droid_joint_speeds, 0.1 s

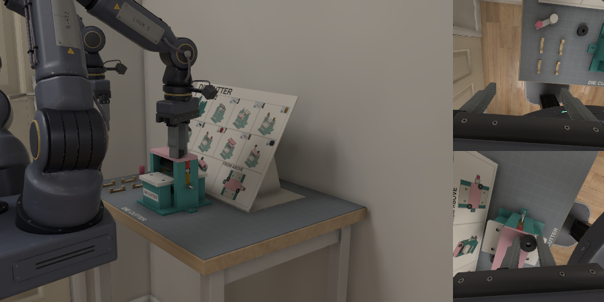R joints -78 45 -79 116 29 58 57, 365 -124 147, -1 1 -100, -95 -32 0, 27. L joints -23 6 -12 121 -21 59 17, 339 199 170, 0 -1 -100, -10 -99 1, 110. Torso joints 501. Base. Camera -352 -1029 422, 67 70 -23, 72 -69 1

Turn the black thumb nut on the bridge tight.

[-0.09, 0.54, -0.44, 0.01, 0.56, 0.33, 1.71, 0.81, 0.00, 0.00, 0.00, 0.00, 0.00, 0.01, 0.00, 0.00, -0.002, 0.000, 0.000, 0.00]
